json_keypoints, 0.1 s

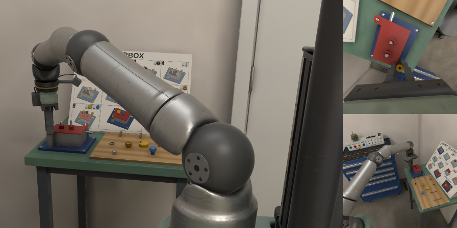R 504 -545 61, 0 0 -100, -41 91 0, 21. Base. Camera 103 604 502, 2 -95 -31, -100 -4 4
{"arm": {"points": [503.6, -545.0, 181.1, 512.2, -564.1, 61.2, 495.1, -526.4, 61.1]}, "base": [0.0, 0.0, 0.000]}

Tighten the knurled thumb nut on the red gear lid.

{"arm": {"points": [504.6, -544.5, 182.1, 503.8, -564.3, 62.1, 505.2, -525.1, 62.1]}}
